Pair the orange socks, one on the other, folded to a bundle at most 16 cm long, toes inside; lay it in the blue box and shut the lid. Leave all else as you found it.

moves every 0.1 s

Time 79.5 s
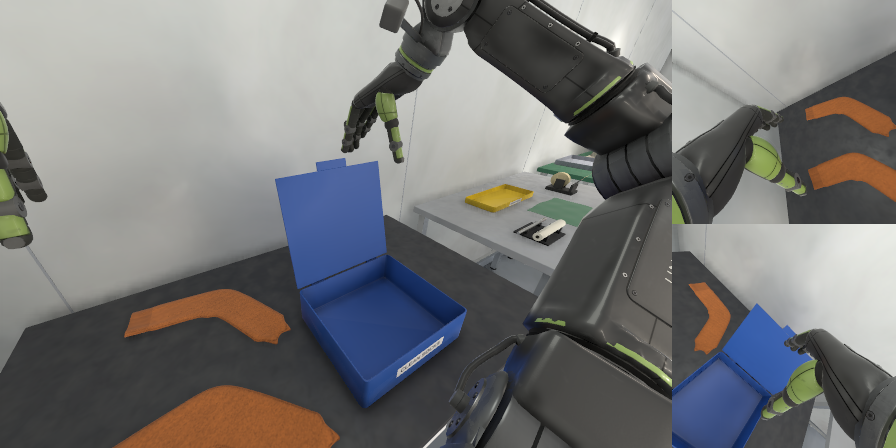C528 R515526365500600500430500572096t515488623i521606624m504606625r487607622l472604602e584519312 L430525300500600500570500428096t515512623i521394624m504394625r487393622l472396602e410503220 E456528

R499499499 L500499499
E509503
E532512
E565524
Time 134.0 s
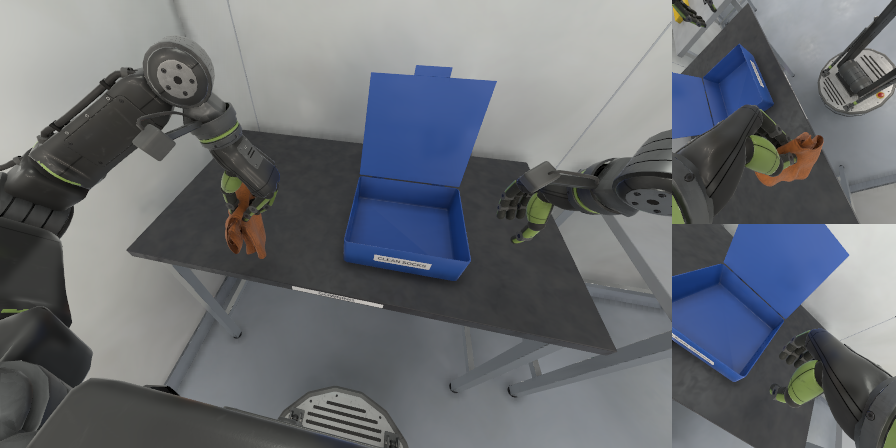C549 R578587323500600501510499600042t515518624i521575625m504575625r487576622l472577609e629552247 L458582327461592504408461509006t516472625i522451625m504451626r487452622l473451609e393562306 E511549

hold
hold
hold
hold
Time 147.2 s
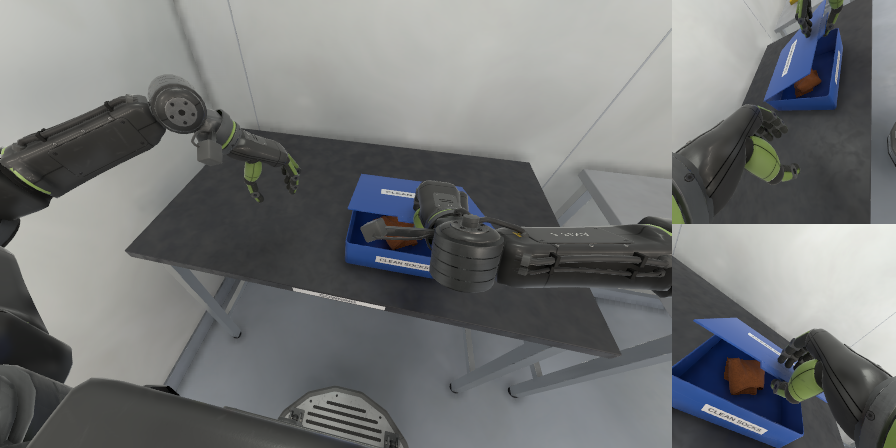C549 R539594331509590543519456588027t515526624i521567625m504567625r487568621l473570609e607558281 L468589348500600500411500455052t515487624i521420625m504420626r488419621l472417609e385557296 E511549

R497538486t499494500i500506500m500507500r500506500l500506500e497523500 Le500503501
R498533488t500482500i500516500m500515500r501512500l500515500e497519500
R499526490t500481499m500514500r500512500
R499518491t500484499i500509500m500509500r500510500
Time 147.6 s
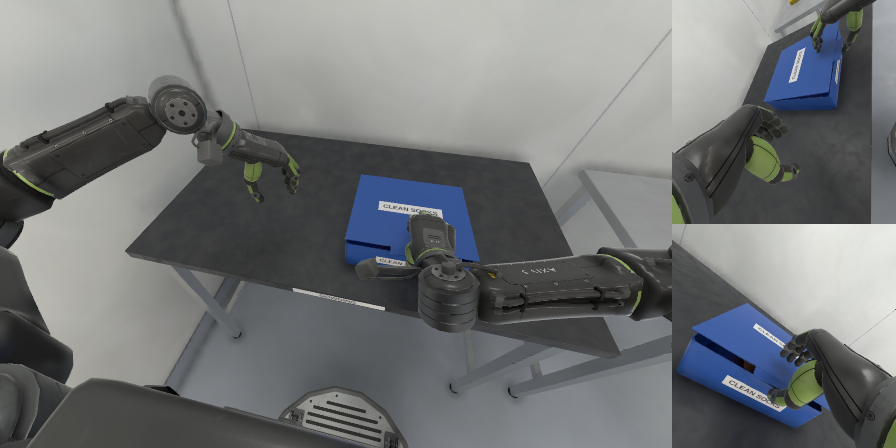C549 R538608327509590543519456588058t515509624i521582625m504581625r488580621l473584609e606567281 L468590348500600500411500455052t515487624i521420625m504420626r488419621l472417609e386557296 E511549

R499511492t500491499r500505500
R499508492t500501500
R499507492t500505501
R499507491t500507501
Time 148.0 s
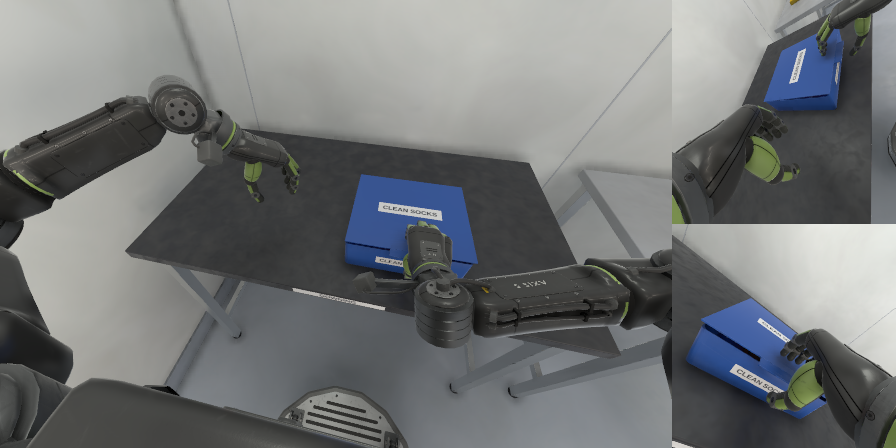C549 R538612324509590543519456588060t515508624i521583625m504583625r488583621l473585609e605570281 L468590348500600500411500455052t515487624i521420625m504420626r488419621l472417609e386557296 E511549

R499507491
R499508493
R500509496
R500512497
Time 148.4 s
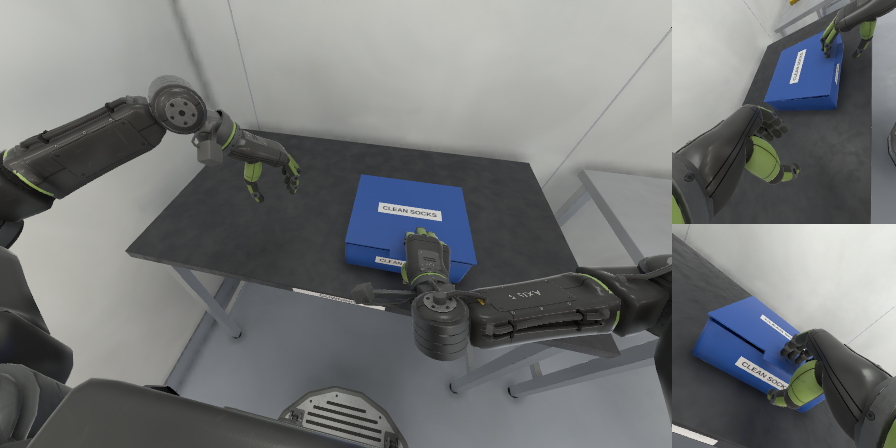C549 R537614322509589544519455587060t515511625i521584625m504586625r488583621l473585609e604573281 L468589348500600500411500455052t515487624i521420625m504420626r488419621l472417609e386557297 E511549

R500514497m500496500
R501516498e499505499
R501515498e500503499
R501515499m501495501
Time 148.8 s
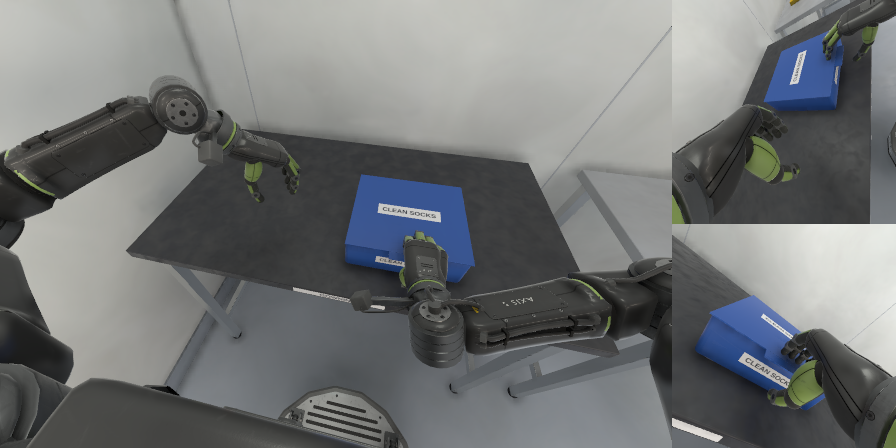C549 R537617322510588546519453586062t515511625i521586625m503588624r488583621l473585609e604575282 L468590348500600500411500455052t515487624i521420625m504420626r488419621l472417609e386558297 E511549

Ri500496500m501493502
Rm501491502 L501501501500500500500
Ri501494500m501490502
R502511500m501489502
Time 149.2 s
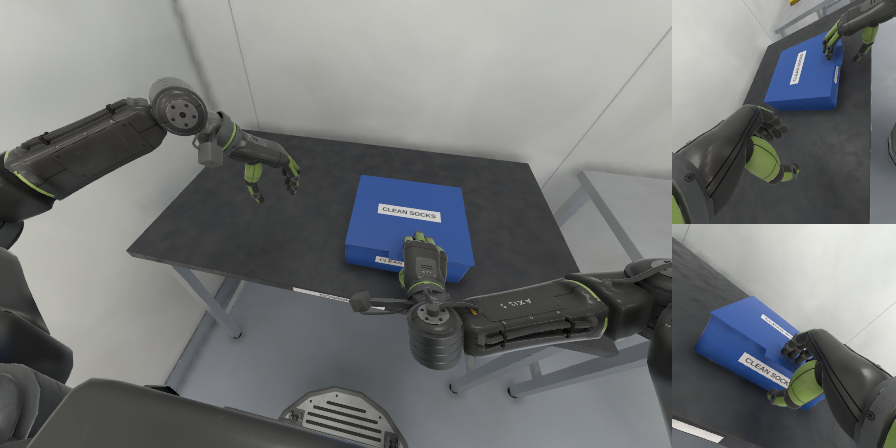C549 R537617322510588547519452586061t515511625i521585625m504588624r488583621l473585609e603576282 L468590348500600500411500455052t515487624i521420625m504420626r488419621l472417609e386558297 E511549

R502501500i501494501m501488502
R502489500t500492500i500502501m501496503r500508500l500508499
R501478500t500487500i500510501m501504502r500513500l500512497
R501469501i500513500m500512500e504481503 L501498499
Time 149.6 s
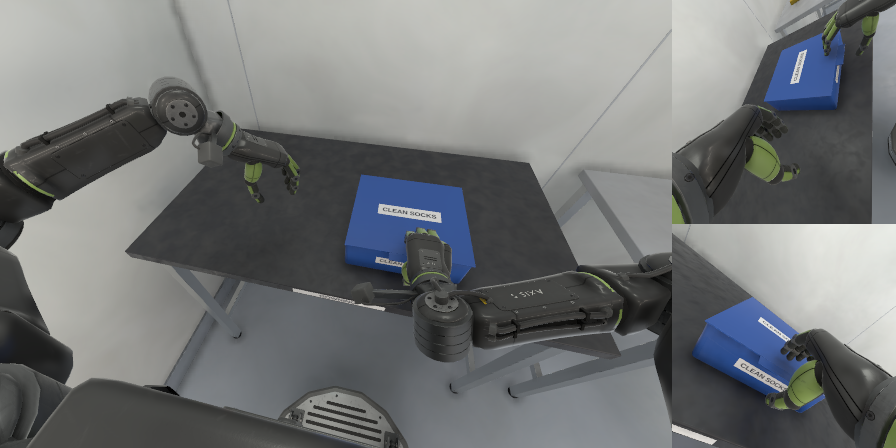C549 R537613321510590543519456588066t515504625i521587626m505584627r488590622l472593608e604573281 L468590348500600500411500455052t515487624i521420625m504420626r488419621l472417609e385558296 E511549

R502462505i500509499m500511498e503474504
R503457509m499507498e505473502
R503455513e504473501
R504458513e503473500
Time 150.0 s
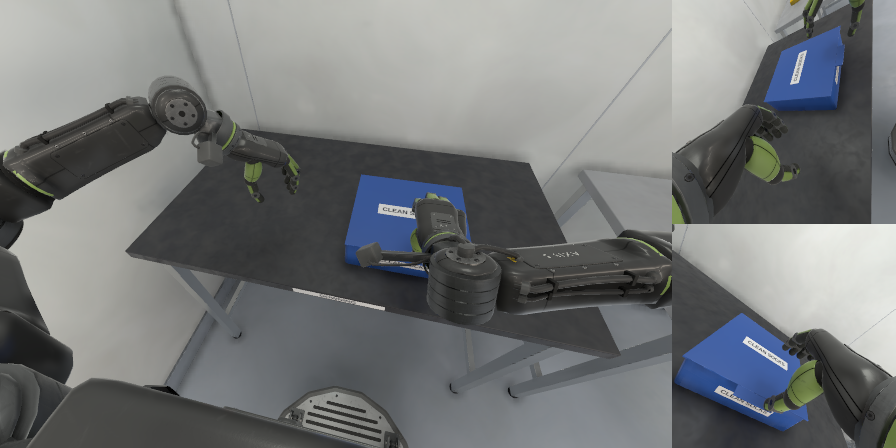C549 R538593326509590543519456588083t515498625i522596625m504596626r488596621l473596607e606561282 L468590348500600500411500455052t515487624i521420625m504420626r488419621l472417609e385557296 E511549

R503473508e503485499
Re502497499
hold
hold
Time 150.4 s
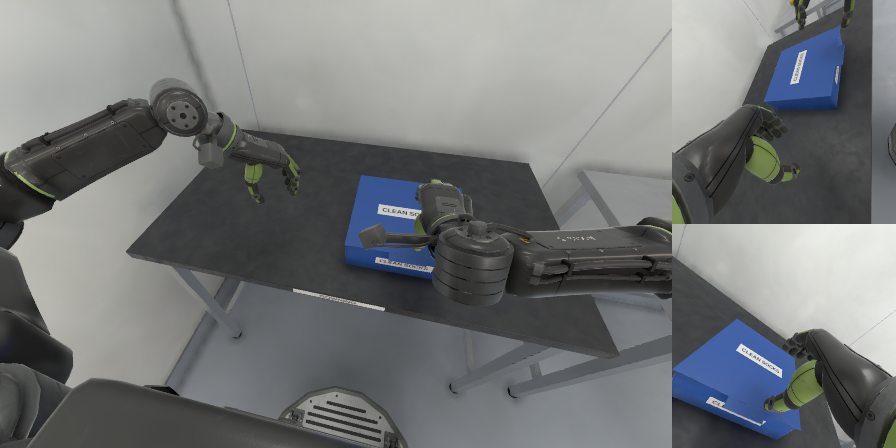C549 R538589328509590542519457588083t515498625i522596625m504596626r488596621l473596607e606558282 L468590348500600500411500455052t515487624i521420625m504420626r488419621l472417609e385558296 E511549

hold
hold
R501499499
R502499499
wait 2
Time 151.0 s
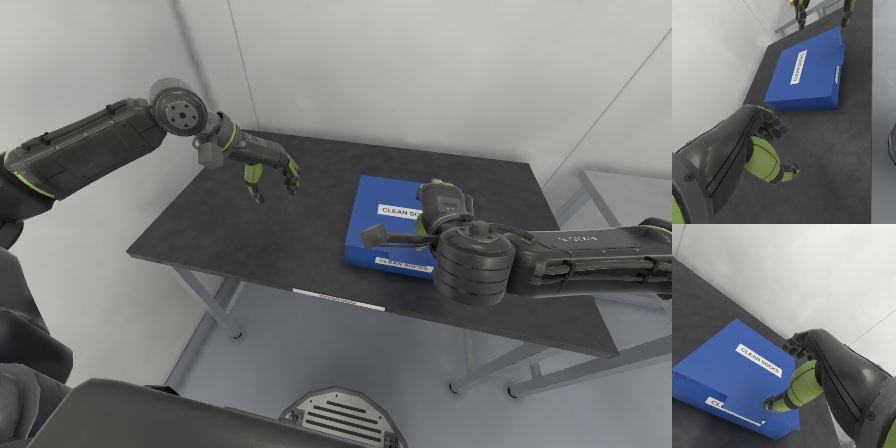C549 R539589328509590543519456588083t515498625i522596625m504596626r488596621l473596607e607558282 L468590348500600500411500455052t515487624i521420625m504420626r488419621l472417609e385558296 E511549

hold
hold
hold
hold
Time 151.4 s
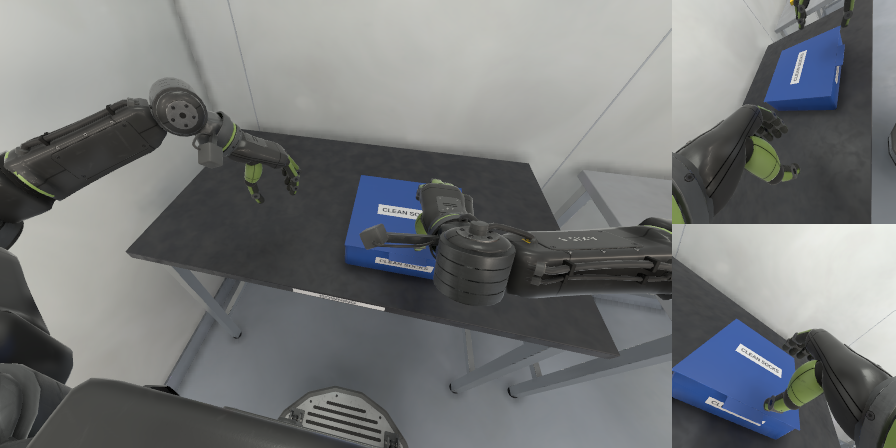C549 R539589328509590543519456588083t515498625i522596625m504596626r488596621l473596607e607558281 L468590348500600500411500455052t515487624i521420625m504420626r488419621l472417609e385558296 E511549

hold
hold
hold
hold
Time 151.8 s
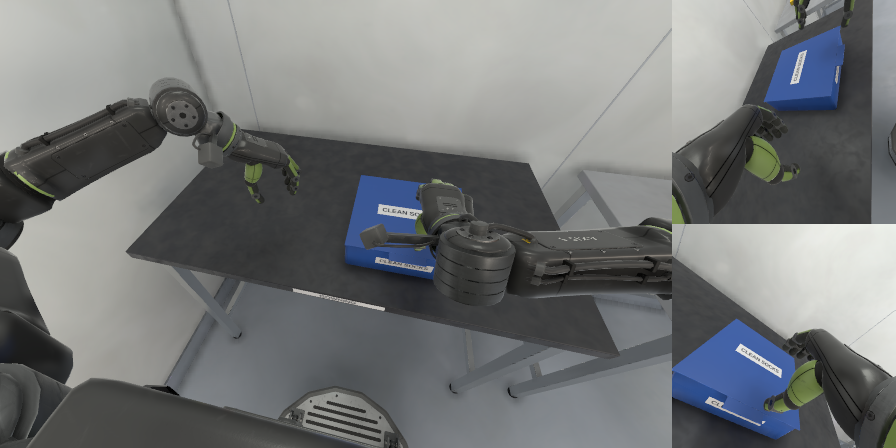C549 R539589328509590543519456588083t515498625i522596625m504596626r488596621l473596607e607558281 L468590348500600500411500455052t515487624i521420625m504420626r488419621l472417609e385558296 E511549

done
